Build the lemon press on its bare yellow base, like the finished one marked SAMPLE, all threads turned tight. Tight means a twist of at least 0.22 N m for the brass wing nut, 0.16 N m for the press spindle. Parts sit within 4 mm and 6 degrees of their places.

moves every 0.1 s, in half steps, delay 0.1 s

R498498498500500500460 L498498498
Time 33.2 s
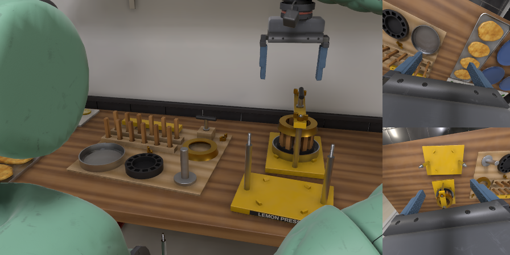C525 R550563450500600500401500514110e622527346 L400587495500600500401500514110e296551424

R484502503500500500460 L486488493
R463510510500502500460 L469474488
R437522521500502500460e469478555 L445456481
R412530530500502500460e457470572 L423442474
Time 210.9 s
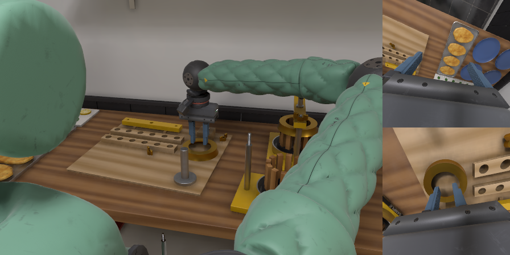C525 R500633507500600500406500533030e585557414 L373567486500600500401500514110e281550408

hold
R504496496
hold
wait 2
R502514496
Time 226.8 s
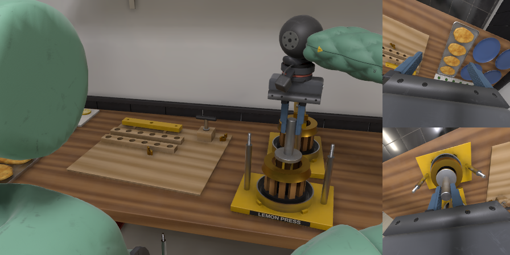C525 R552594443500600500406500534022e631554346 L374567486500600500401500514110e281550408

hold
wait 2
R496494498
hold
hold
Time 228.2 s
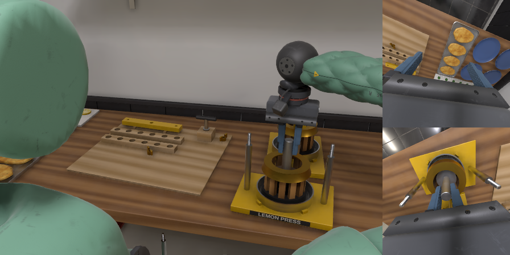C525 R552610443500600500406500534022e632559346 L374567486500600500401500514110e281550408

R500526496
R498512498
hold
hold
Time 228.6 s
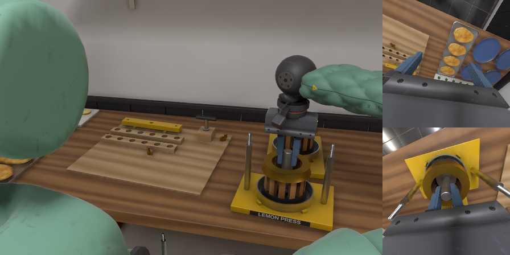C525 R552614443500600500406500534022e633560346 L374567486500600500401500514110e281550408

hold
R500498498
R500502498
R500506498
R500506498
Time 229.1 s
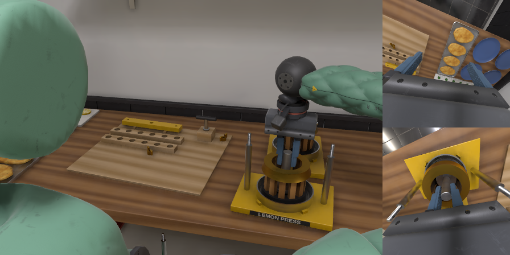C525 R552616443500600500406500534022e633561346 L374567486500600500401500514110e281550408

R500506496
R500506496
R500508498
R498508500
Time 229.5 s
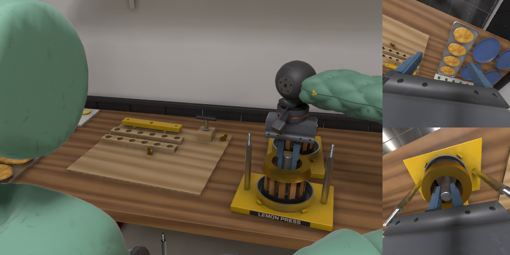C525 R552618443500600500406500534022e633562346 L374567486500600500401500514110e281550408

R498504498
hold
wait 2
R500498498500500500510
hold
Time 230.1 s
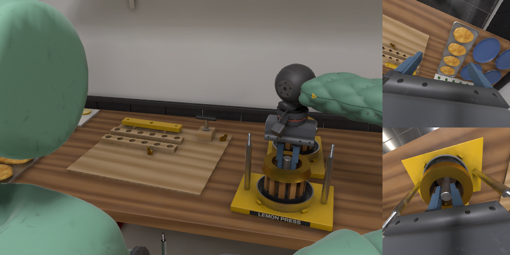C525 R552619443500600500406500534022e633562346 L374567486500600500401500514110e281550408

hold
hold
hold
hold
R498470500
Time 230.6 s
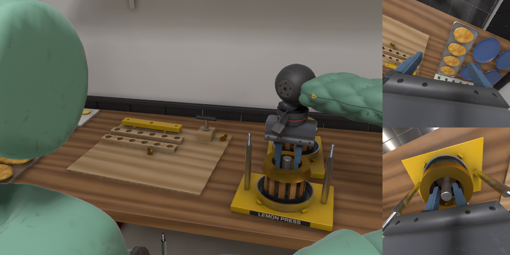C525 R552619443500600500406500534032e633562346 L374567486500600500401500514110e281550408

R496446502500500500519
R487436511500504500500e487470527
R475440527500510500500e478462547
R456464548500520498500e469464573
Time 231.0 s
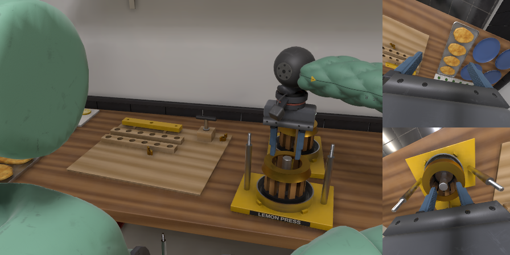C525 R550608446499600500407500536051e632559348 L374567486500600500401500514110e281550408

R441488567500530500500e458468594
R430504579500534500500e449472606
R426512583500536500500e443478609
R424514582502536500500e437482609
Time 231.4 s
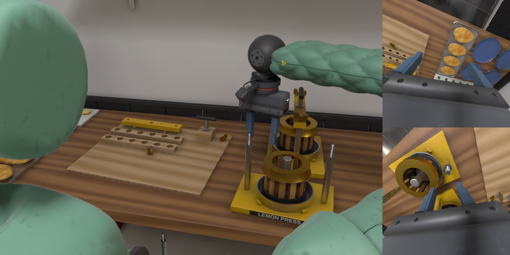C525 R536607461500600499418500557051e623551365 L373567486500600500401500514110e281550408

R424514582502536500500e431484607
R424514584502536500500e425488605
R424516586502536500500e421494602
R424516586502538500500e417500600
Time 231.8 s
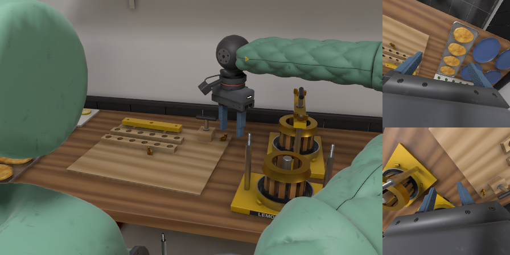C525 R517611483500600499439501579051e605546392 L373567486500600500401500514110e281550408

R426514585502536500500e415502594
R428514585502536500500e412502588
R428514585502536500500
R426512585502536500500
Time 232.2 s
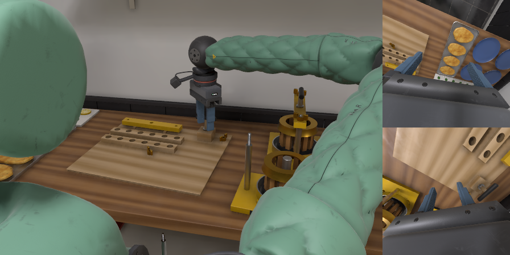C525 R502614500500600499460501592051e591545405 L373567486500600500401500514110e281550408

R426514585502536500500
R426514587502536500500
R428514585502536500500e389522571
R428514585502536500500e383526567
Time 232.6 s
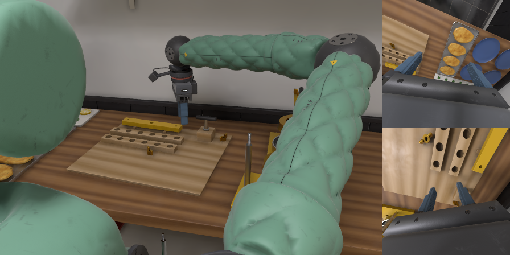C525 R483619521500600499491501600051e564548425 L373567486500600500401500514110e281550408

R430512583502536500500e379532562
R428514585502536500500e369540560
R428514585502536500500e361548556
R436516577502534500500e364550546
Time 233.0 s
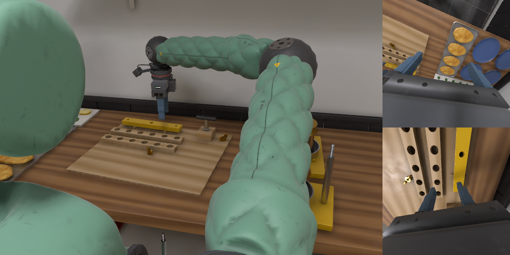C525 R466622540500600499518501598051e539553436 L373567486500600500401500514110e281549408

R447520566502530500500
R468526541504518500500
R487532517504508500500
R502524504502502500500
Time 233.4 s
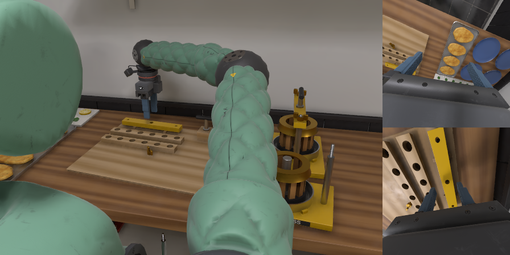C525 R457628550500600500533500594051e524558440 L373567486500600500401500514110e282549408

R502514498
R502506498
hold
hold
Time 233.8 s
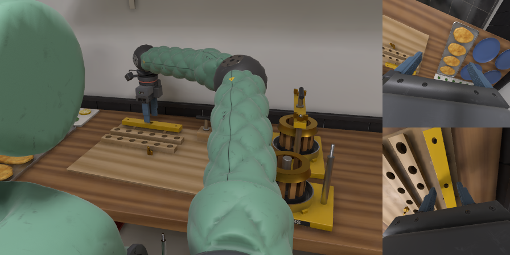C525 R457631551500600500533500594051e522561441 L373567486500600500401500514110e281549408

hold
hold
hold
hold
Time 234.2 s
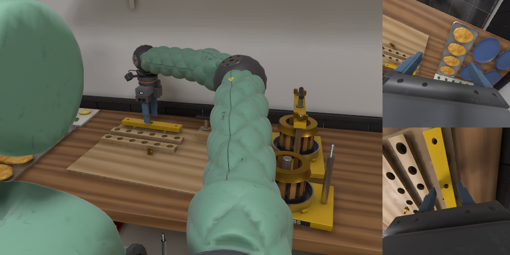C525 R457631551500600500533500594051e522561441 L373567486500600500401500514110e281549408

R504498496
R506498494
hold
hold
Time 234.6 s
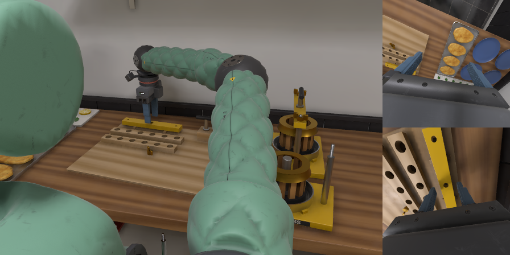C525 R458632551500600500533500594051e523561441 L373567486500600500401500514110e281549408

hold
R500514498
R500532498
R502534496
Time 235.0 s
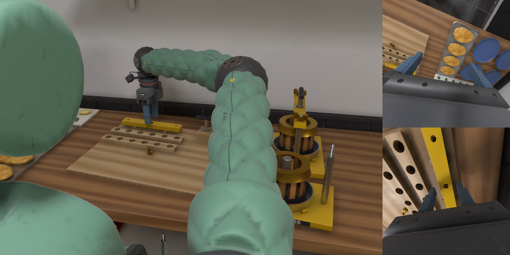C525 R458635551500600500533500594051e523563441 L373567486500600500401500514110e281549408

R502526496
R502514496
R502504496
hold
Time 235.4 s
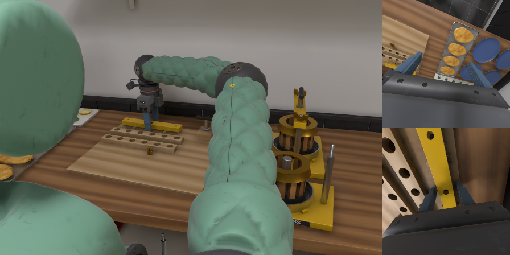C525 R458640551500600500533500594051e523565442 L373567486500600500401500514110e281549408

R502496498500500500460
R502496498500500500460
R502498496500500500460
R502496496500500500461
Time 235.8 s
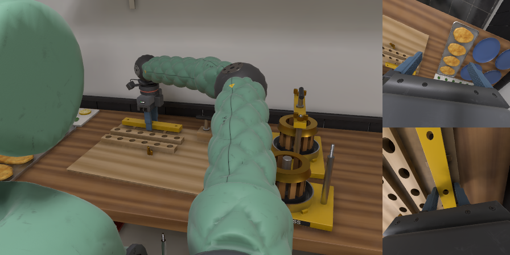C525 R458640551500600500533500594032e523565442 L373567486500600500401500514110e281549408

hold
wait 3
R502472496
R504444494
R515416483
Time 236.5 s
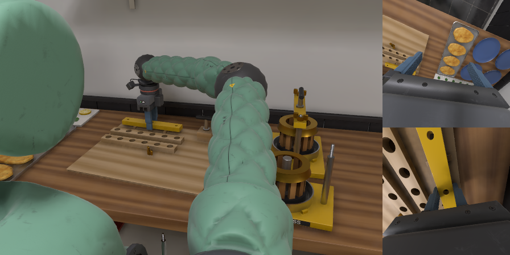C525 R458636551500600500533500594032e524563441 L373567486500600500401500514110e281549408

R528404465
R551418442
R566442423e588460468
R578458414e598464461
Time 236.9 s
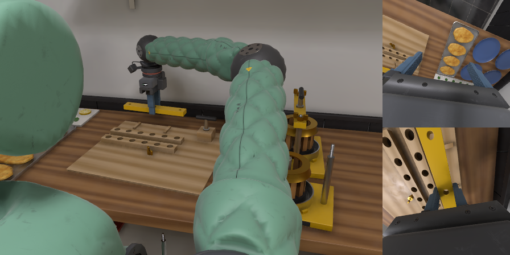C525 R466620541501600500533499594032e542550435 L373567486500600500401500514110e282549408

R576466414e594476458
R574470413e590480454
R574470411e588482450
R578468410e589486446
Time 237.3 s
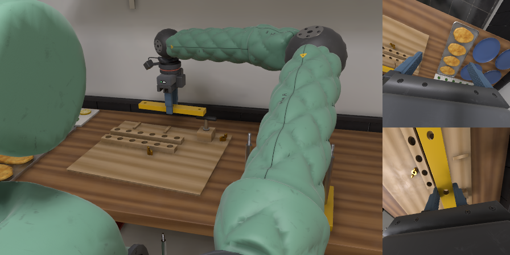C525 R482613523500600500533499594032e565542422 L373567486500600500401500514110e281550408

R578468410e585490444
R576468410e579490442
R578470410e577492438
R578470412500502500500e575494433
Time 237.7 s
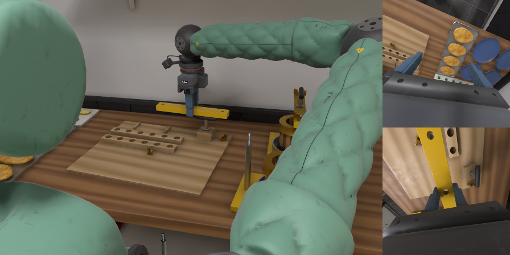C525 R499607504500600500533499594032e586537407 L373567486500600500401500514110e281550408

R578470410e573498429
R576470412e567500429
R578468410e568504425
R578470410e566510423
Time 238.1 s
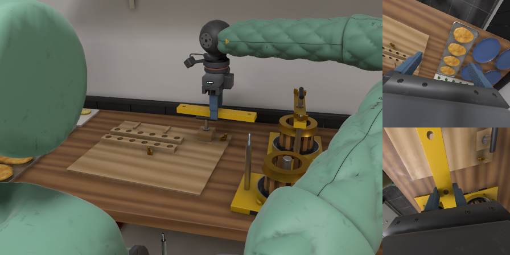C525 R514602487500600501534499594032e599536393 L373567486500600500401500514110e281550408

R578468410e562512419
R578470410e560516415
R578468410e556518415
R578468410e552522412
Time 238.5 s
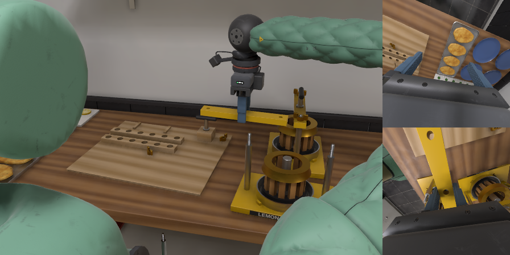C525 R532595465500600501534499594032e618538367 L373567486500600500401500514110e281550408

R578470412e548528412
R570476419e540530422
R557482433e531526435
R538502456
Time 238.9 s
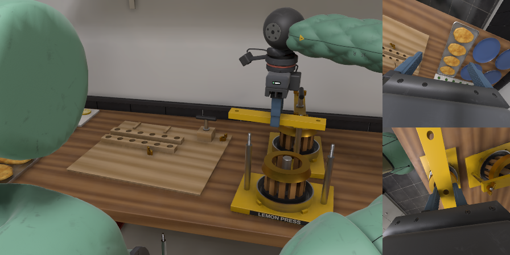C525 R548590448500600501534499594032e628545347 L374567486500600500401500514110e281550408

R519518477
R506520490
R500512496
R500506496
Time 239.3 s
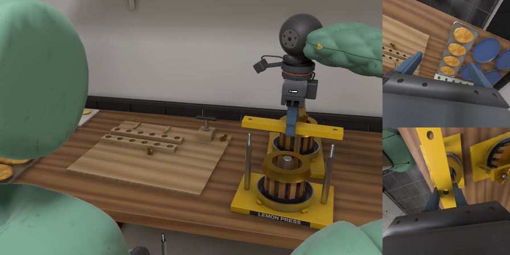C525 R552593443500600500534500594032e630548344 L374567486500600500401500514110e281550408

R500502496
R498500498
hold
hold
